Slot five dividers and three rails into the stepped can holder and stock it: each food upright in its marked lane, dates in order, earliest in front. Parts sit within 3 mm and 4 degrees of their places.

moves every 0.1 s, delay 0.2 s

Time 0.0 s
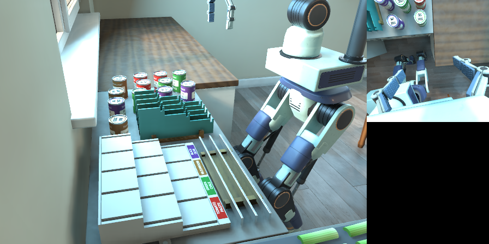C528 R534564573500600500461500592138e606454541

hold
B501502499
B502505497
B505511495
B508516492
B510521490
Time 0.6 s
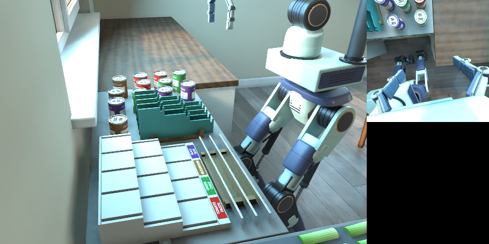C528 R534564571500600500461500592138e606454539

B512526487
B514530485
B515532484
B516534483
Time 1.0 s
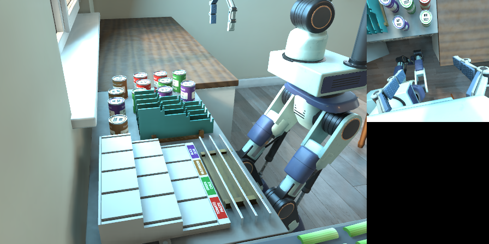C528 R535564562500600500465500594138e606454527

B516535483
B517536482
B517536482
B516535483
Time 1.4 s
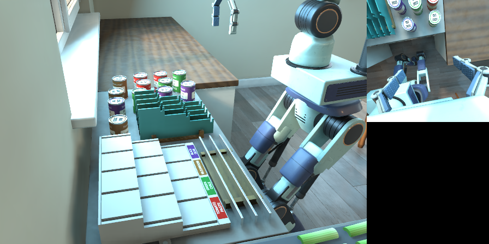C528 R535564549500600500470500595138e605454511

B515532484
B513529486
B512526487
B510521489
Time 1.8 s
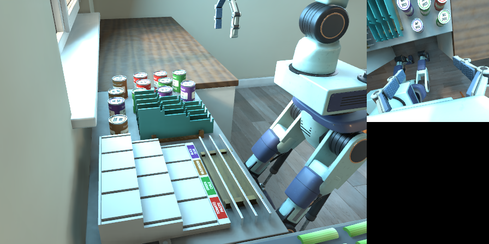C528 R536564539500600500474500597138e603454499

B508517491
B505512494
B503506497
hold
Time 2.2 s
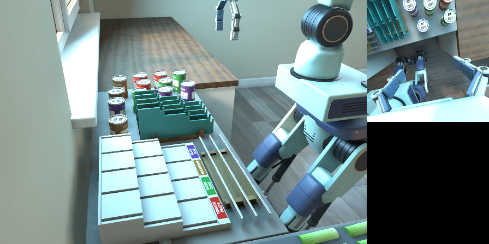C528 R535564531500600500477500597138e601454487

hold
hold
hold
hold
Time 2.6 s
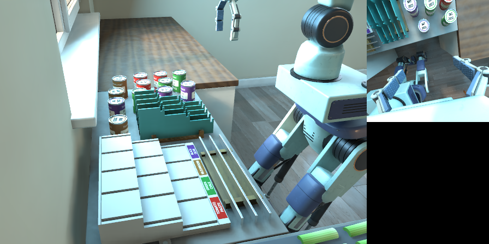C528 R535564531500600500477500597138e601454487

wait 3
R500494499500500500460e508501506
R499487498500500500460
R495484493500500500460
R490485487500500500460e508501505
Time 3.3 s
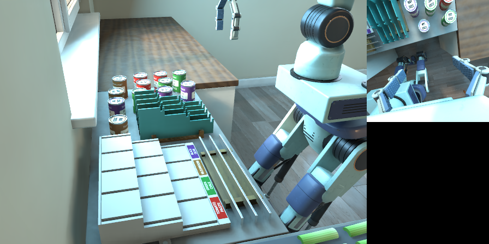C528 R535561530500600500477500597126e604455488

R484495477500500500460
R479504468500500500460
R473511459500500499460
R468514454500500500460
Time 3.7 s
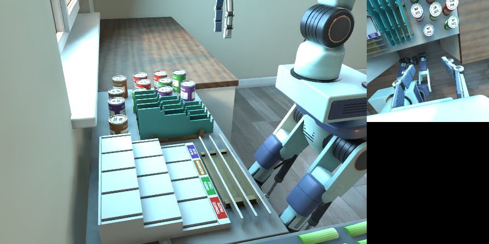C528 R529558521499600500477499597070e604455489

R466515452499500500466
R467515451
R467516451
R467516451
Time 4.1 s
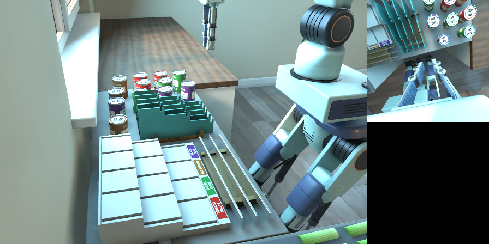C528 R515565500501600500477500597021e591455482

R466516451
R466516451
R468518454499501501500
R472520458
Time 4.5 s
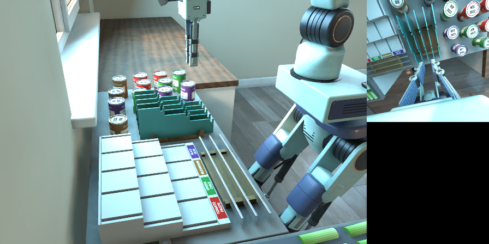C528 R500572478501600501477500597021e576458472

R478526468
R484531477
R490530487e480512485
R495526494
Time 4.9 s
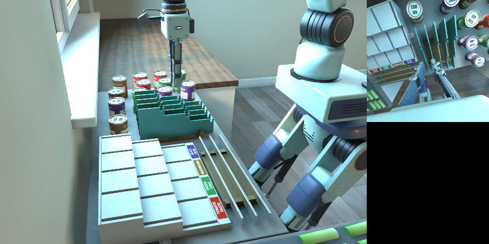C528 R491583463501600500478500598021e563464463

R499518499
R500511500
R499504500
hold
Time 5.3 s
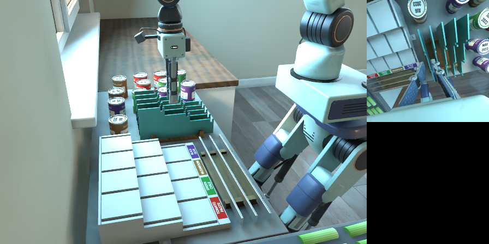C528 R490591462500600500478500598021e559467460

hold
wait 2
R500506500
R500512499
R500513499
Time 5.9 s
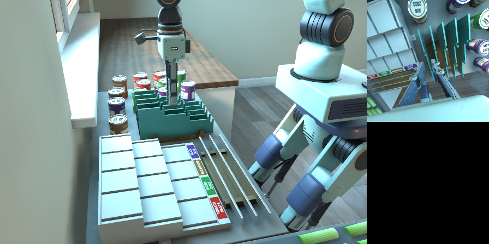C528 R489592462500600500478500598021e558467459

R500511499
R501514499
R500519499
R499519500
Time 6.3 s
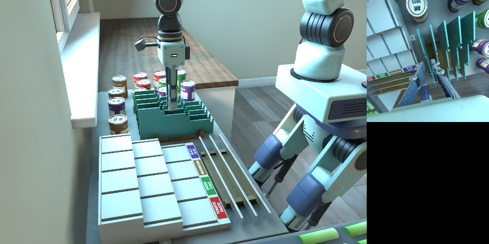C528 R489598461500600500478500598021e555469458

R500517500
R500511500
R500506500
R500502500
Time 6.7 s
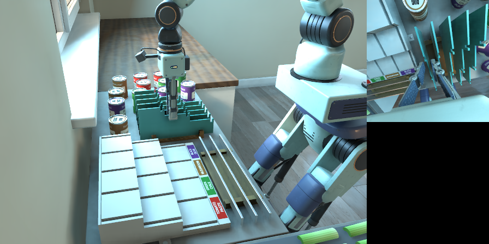C528 R489605461500600500478500598021e551472457

hold
R500500500
hold
R500500500500500500478
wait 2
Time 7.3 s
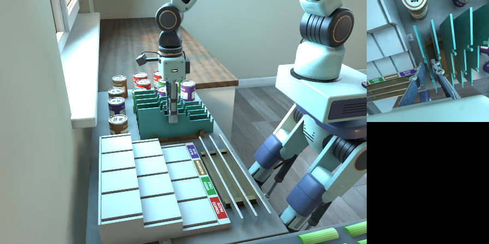C528 R489606461500600500478500598021e550473457

hold
hold
hold
hold
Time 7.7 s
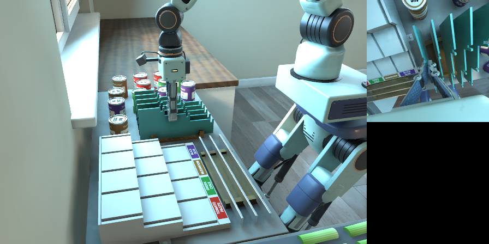C528 R489606461500600500478500598003e550473457

hold
R500493500
R500484500
R500471498
R500462494
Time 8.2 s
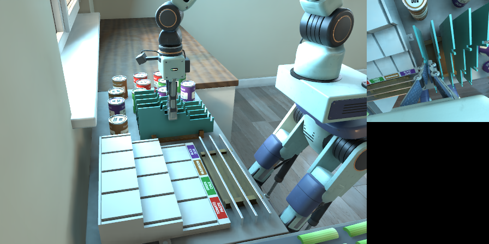C528 R489604461500600500478500598003e551472457

R499462484
R498468473
R497479459
R496486447
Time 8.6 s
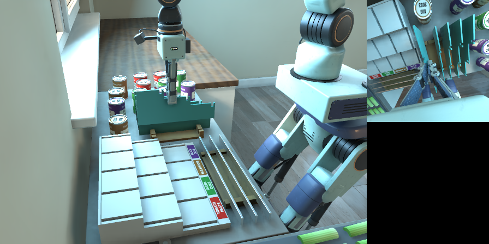C528 R489589456500600500478500598003e559467459

R496491440e502508475
R495492439
R495493438500500500500
R496493438
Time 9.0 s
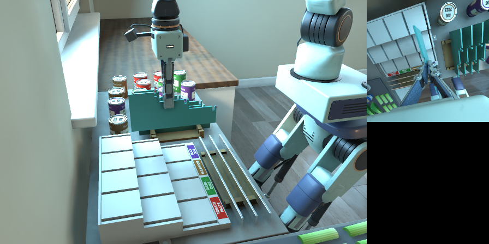C528 R487583430500600500478500598003e562469448

R496494438
R496493438
R495493437
R495493438
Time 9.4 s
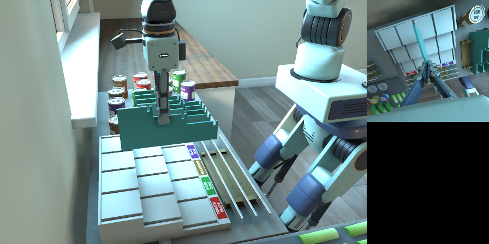C528 R486580402501600501478499598003e559477437

R495494441
R495496447
R496502456499500501500
R498510466
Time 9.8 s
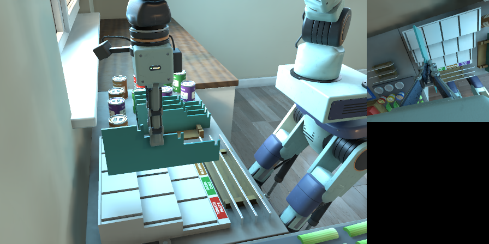C528 R484577379501600501478499598003e556486428

R498517477
R498521487
R499518494
R499511498
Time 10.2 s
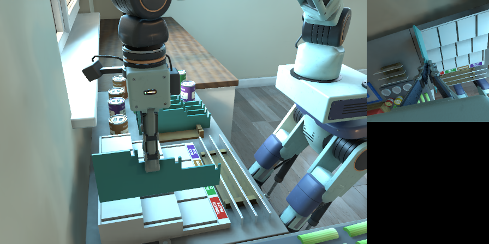C528 R484583366500600501478499598003e552497421

R500505500
hold
hold
hold
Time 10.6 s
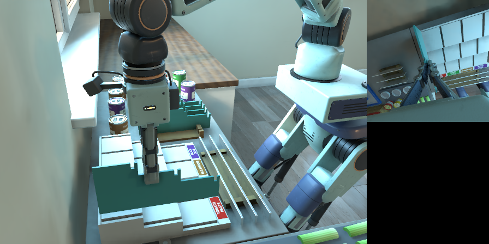C528 R483587365500600500478500598003e551500420

hold
R501501499
R502503499
R503504499500499500500
R503504499
R502507499
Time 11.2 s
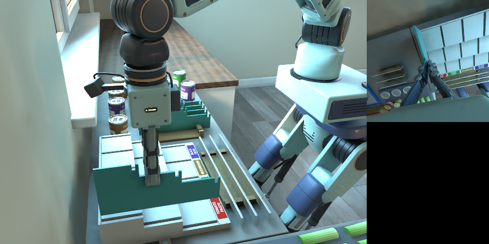C528 R484588365500600500477500597003e551500419

R500511499
R499517499499500500500
R499522500e499507495
R499524499
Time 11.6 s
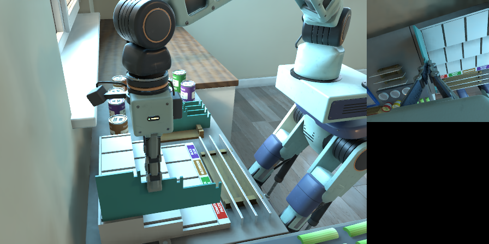C528 R484593365500600500477500597003e551501419

R499523499
R499522499
R500520499
R500515499
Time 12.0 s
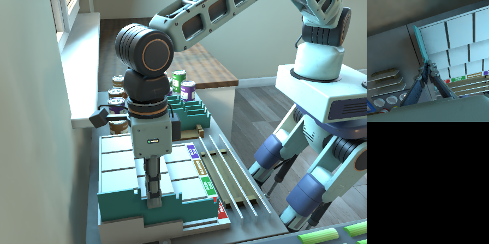C528 R484603365500600500477500597003e550505416

R500509499
hold
hold
hold
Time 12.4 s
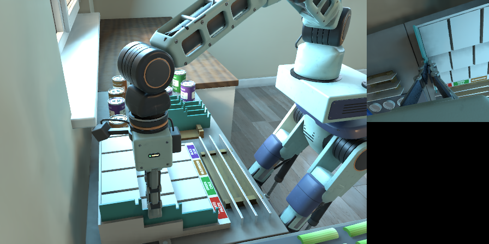C528 R484608365500600500477500597003e549507416

hold
hold
R500501499500500499516
R500500499
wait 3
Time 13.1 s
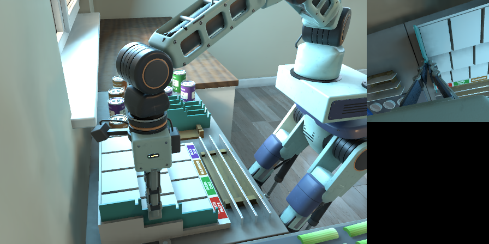C528 R484608364501600500477500597018e549508416

hold
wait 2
R500493500
R500484500
R500470501
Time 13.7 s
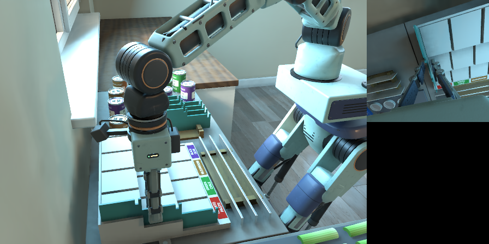C528 R484608365501600500477501597022e549507416

R501460504
R501453512
R501453522
R501461533
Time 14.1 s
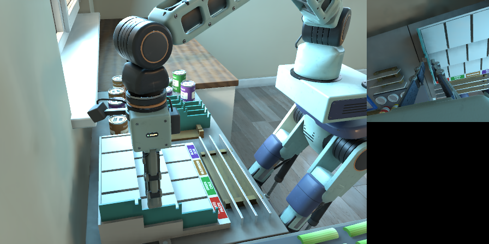C528 R484593366500600499477501597022e551499420

R502473543
R503486552501500500500e514467523
R503494559e514469525
R504499562e511473528
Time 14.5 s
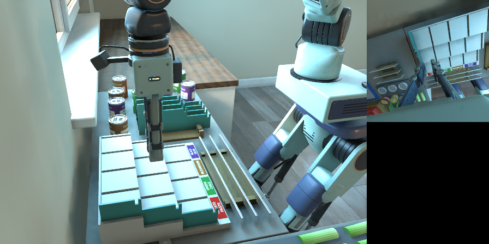C528 R484579381500600499477501597022e557483430

R503502563e508477528
R502503564e507480527
R502503562e506483526
R503503562e505486525
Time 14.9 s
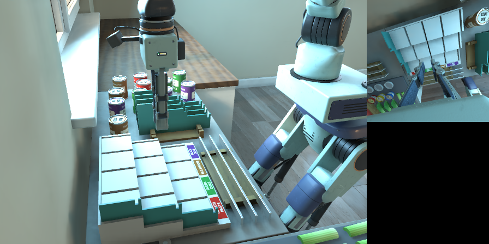C528 R486578409500600499478501597022e561472442

R503502562
R503502563
R503502560
R502503558
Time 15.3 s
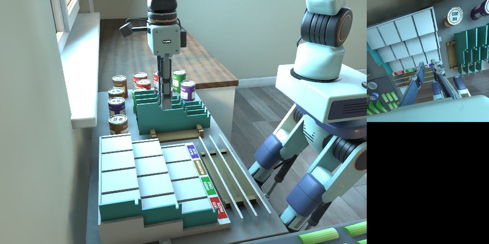C528 R486579433500600499478500597022e562468451

R502504555501501500500
R502509546
R502515534
R500521522
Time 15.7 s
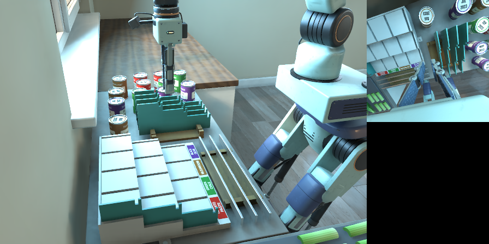C528 R487581461500600500479500598022e562464462

R500523511500500500500
R500518504
R500512502
hold
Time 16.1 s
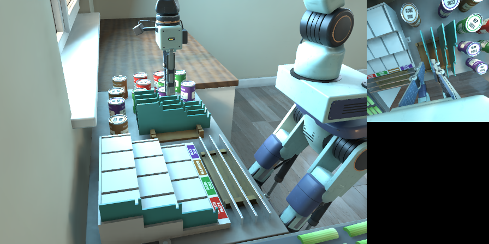C528 R488590469500600500478500598022e557467463

hold
hold
R500500500
hold
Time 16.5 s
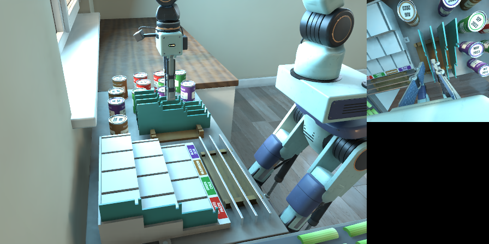C528 R488592470500600500478500598022e557467463

hold
R501506500
R501512500
R501512500
R500510500
R500515500
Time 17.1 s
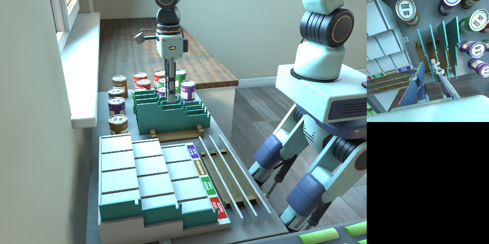C528 R488595470500600500479500598022e555468462

R500520500e488509494
R500520500
R500516500
R500511500
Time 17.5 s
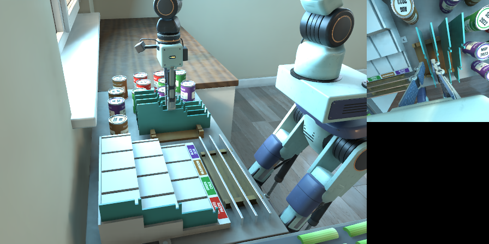C528 R488602470500600500478500598022e551471460

R500506500
R500502500
hold
hold
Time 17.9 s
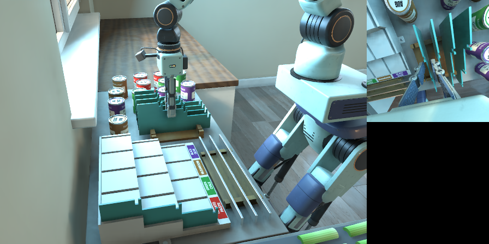C528 R488606470500600500479500598022e549473460

R500500499
R500500499500500500478
hold
hold
hold
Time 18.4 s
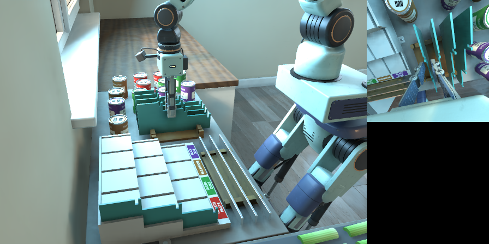C528 R488606470500600500479500598012e549473460

hold
hold
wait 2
R500494500
R500486500
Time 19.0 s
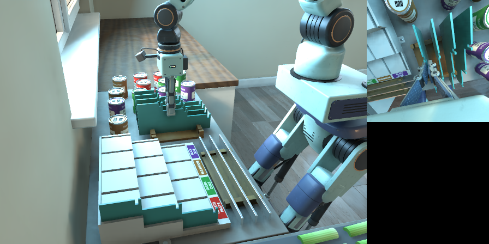C528 R488606470500600500479500598003e549473460

R500474499
R500465496
R499462487
R498466477
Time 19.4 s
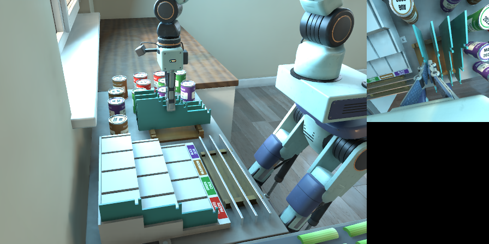C528 R488600469500600500478500598003e552470461

R496475465
R496484455
R495489447
R494492443
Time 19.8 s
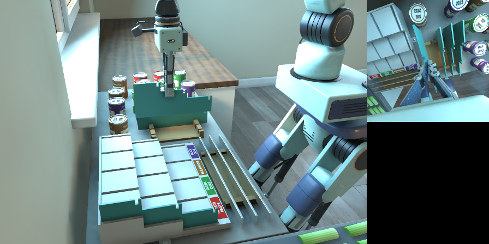C528 R487585457500600500479500598003e561466458

R494493441e499510475
R495493442
R495493440
R494493443500499500500
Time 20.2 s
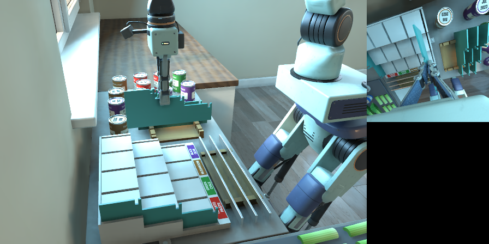C528 R485582436500600500479500598003e560469451

R494493442
R494493444
R495494447499500501500
R496497453
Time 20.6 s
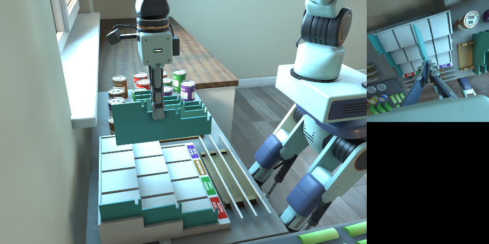C528 R482579407500600501478499597003e557478437

R496504463
R497511471
R498518480
R499520490
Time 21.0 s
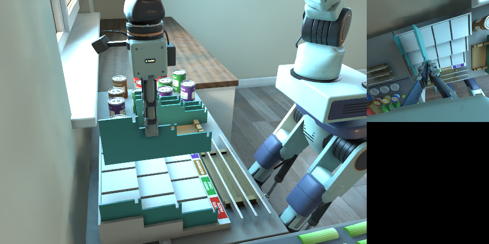C528 R481579388500600501478499597003e554486429

R499516496
R499510499
R500504500
hold
